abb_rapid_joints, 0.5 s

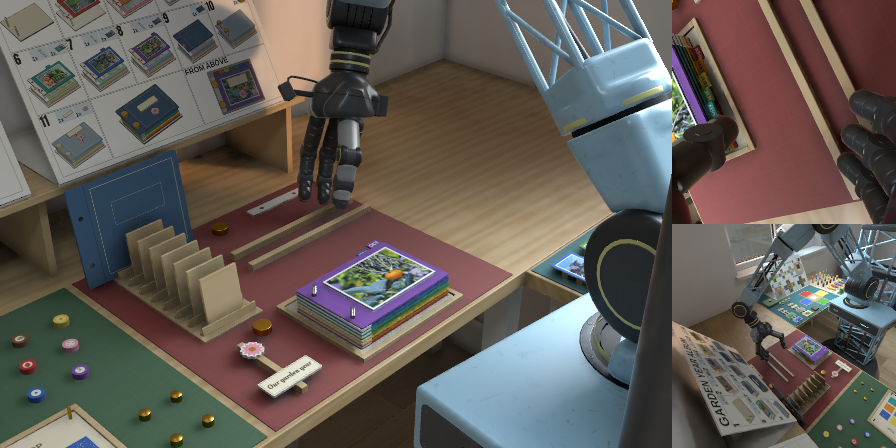R joints 1 38 -16 101 29 69 -5, 645 -41 76, -27 38 -88, 83 -37 -42, 87, tips 0 -51 176, 30 60 178, 0 60 178, -30 61 178. Torso joints 361. Camera -335 735 747, 68 -54 -50, -62 -78 0
MoveAbsJ [0.6,37.9,-16.2,100.8,29.3,68.6,-5.4], vmax, fine, tool0;
g_MoveTo 87.0;
Set_thumb [0.0,-50.7,175.9];
Set_index [30.3,60.3,178.0];
Set_middle [0.0,59.6,178.3];
Set_ring [-30.3,61.0,178.1];
Set_torso [360.6];

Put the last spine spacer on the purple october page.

MoveAbsJ [-7.2,38.2,-15.3,98.9,17.2,50.7,-16.0], vmax, fine, tool0;
g_MoveTo 100.5;
Set_thumb [0.0,-60.2,176.0];
Set_index [30.3,64.5,178.0];
Set_middle [0.0,63.9,178.3];
Set_ring [-30.3,65.7,178.1];
